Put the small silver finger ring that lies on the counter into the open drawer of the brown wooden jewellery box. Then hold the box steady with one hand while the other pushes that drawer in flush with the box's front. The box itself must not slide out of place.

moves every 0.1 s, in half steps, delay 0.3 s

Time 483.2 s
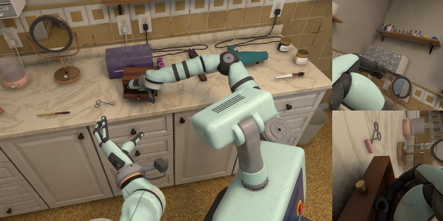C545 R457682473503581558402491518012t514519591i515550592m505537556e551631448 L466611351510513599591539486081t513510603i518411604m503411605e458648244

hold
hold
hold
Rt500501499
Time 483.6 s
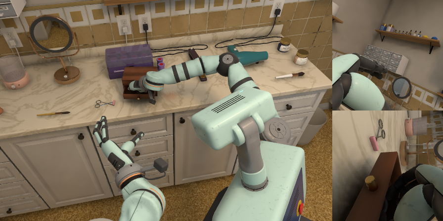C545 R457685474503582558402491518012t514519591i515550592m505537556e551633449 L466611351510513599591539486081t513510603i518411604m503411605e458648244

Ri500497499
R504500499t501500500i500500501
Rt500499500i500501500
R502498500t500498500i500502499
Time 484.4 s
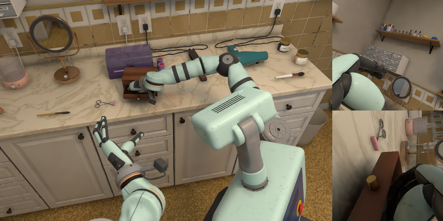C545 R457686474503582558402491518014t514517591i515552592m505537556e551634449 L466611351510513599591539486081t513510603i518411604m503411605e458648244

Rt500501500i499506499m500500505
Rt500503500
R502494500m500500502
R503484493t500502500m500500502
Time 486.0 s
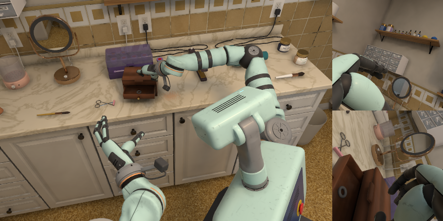C545 R471663471484586548408469523019t513517591i514561591m505537563e573628453 L466611351510513599591539486081t513510603i518411604m503411605e458648244

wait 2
Rt501499503i500503504m500500503
Rt501492510i500511512m499504519
Rt500481513i502521513m498524537
Rt501475509i503522507m498544536
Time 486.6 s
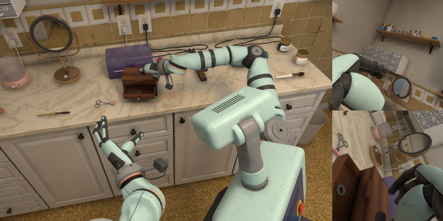C545 R472663471482586548408468523019t513517591i514561591m505537563e576629453 L466611351510513599591539486081t513510603i518411604m503411605e458648244

Rt500482503i504514501m499544521
Rt499491500i503506499m500531506
Rt498496499m500515500
hold
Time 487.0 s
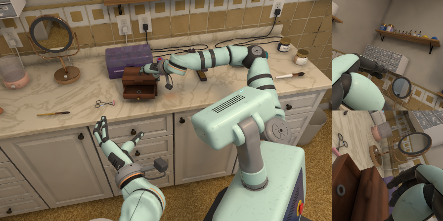C545 R472663471482586548408468523058t514500604i515583605m503557600e576629453 L466611351510513599591539486081t513510603i518411604m503411605e458648244

R502496500t499503501i500497501m500497500 L500498500
R505498505497500505500t500509501i500491501m500490500 L494506511496502501500
R508500511495500507500t500512501i500489501m500488500 L487514527492506502500
R511502516494498511500t500512500i500488500m500488500 L477524547488510500500
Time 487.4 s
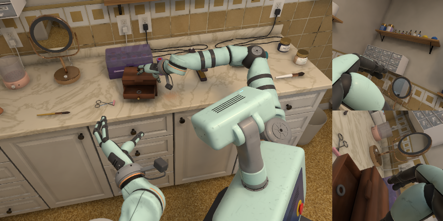C545 R472663471482586548408468523081t513490603i518589604m503589605e576629453 L466611351510513599591539486081t513510603i518411604m503411605e458648244

R512502520492498514500t500510500i500489500m500488500 L467536563484514501500
R512504522492498514500t500509500i500491500m500495500 L465542574482516501500
R512502520493498516500t500505500i500496500m500495500 L464546576480516502500
R514502520491498516500t500501500i500500499m500499500 L468548577478516502500
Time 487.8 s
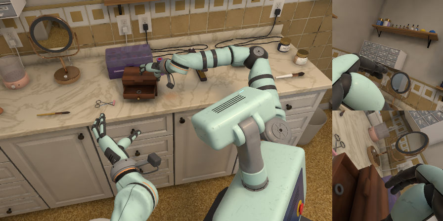C545 R473663474477586545410464523062t513502605i518577606m503576605e579631455 L463615357514519597590538479081t513510603i518411604m503411605e454650249

R514502520491498516500t500506500i500497500m500496500 L470548579480516502500
R514502522493498516500t499500500i500499500m500499500 L474550578480518502500
R514502522492498514500t500505499i500496500m500498499 L478552578480516502500
R514502520490498514500t500499500i501500500m501500500 L485554578486508503500
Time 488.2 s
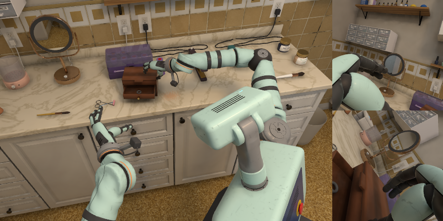C545 R475665478467586539414455524047t513509605i518569605m503569605e585634456 L455626374526534591586535462081t513510603i518411604m503411605e446655263

R512502520491498516500t500499500i500501500m500501500 L489556578490502502500
R512504520493498516500i500501500 L494556576492500502500
R514502520493498516500 L501558577493500503500
R512502520493498516500 L509560576493500503500
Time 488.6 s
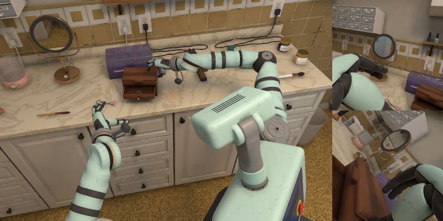C545 R477666483456584533419448526041t513513604i518566605m503567605e590638457 L451639392535546582580530448081t513510603i518411604m503411605e442659279

R510506518492498514500 L514560573493500503500
R505510515494498509500 L518562572493500503500
R498514511497498507500 L522562569494498503500
R491514504 L525562568494498503500
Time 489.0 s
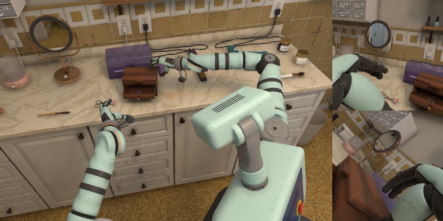C545 R479667488446580527425440529044t513511605i518567605m503568605e594641457 L451653410535552578579528446081t513510603i518411604m503411605e441664295

R489512498 L526562570492500502500
R491508498 L524560571492500502500
R493504497 L522560569493500503500
R493504497 L517556568494498503500
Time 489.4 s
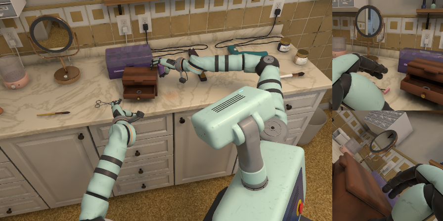C545 R479671491442577524428437529044t513511605i518567605m503568605e593644458 L455667426534557575578527444081t513510603i518411604m503410605e444670310

R495504495 L510548563494498503500
R495504495 L505534548
R495504497 L502520530498500500500
R495504497m501498500 L499508515
